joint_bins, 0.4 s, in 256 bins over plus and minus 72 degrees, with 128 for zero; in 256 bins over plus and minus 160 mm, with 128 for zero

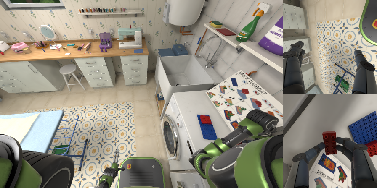R joints 57 12 116 -35 -106 -134, 266 -617 934, 1 3 -100, 51 86 3, 25, tips 0 -20 144, 12 22 146, -12 22 146. L joints -7 -34 73 -2 -34 8, 202 220 512, 72 0 -69, -69 0 -72, 126, tips 0 75 145, 12 -74 147, -12 -74 147. Torso joints 595. Base. Head 0 52. Camera 106 -1 1595, 62 0 -78, 0 -100 0

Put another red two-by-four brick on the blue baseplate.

105 120 135 132 132 122 20 128 128 128 128 128 128 128 128 128 128 128 128 128 128 128 255 128 128 128 128 128 128 128 128 128 128 128 128 128 128 128
